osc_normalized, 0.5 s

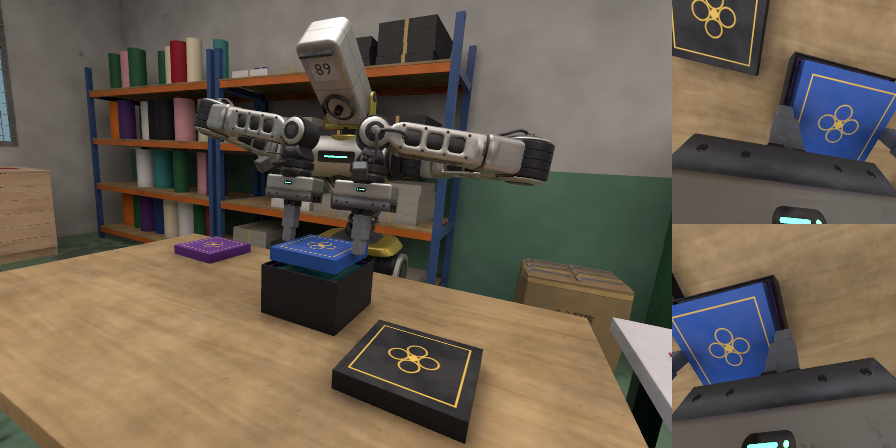R 403 59 940, 15 0 -99, 1 -100 0, 0. L 403 218 940, 15 0 -99, 1 -100 0, 0. Base. Camera 949 459 1097, -87 -46 -19, -48 88 5

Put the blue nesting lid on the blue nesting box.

[-0.005, 0.002, -0.111, 0.009, 0.000, -0.014, 1.00, 0.001, 0.005, -0.104, 0.018, 0.014, -0.011, 1.00, 0.000, 0.000, 0.000]
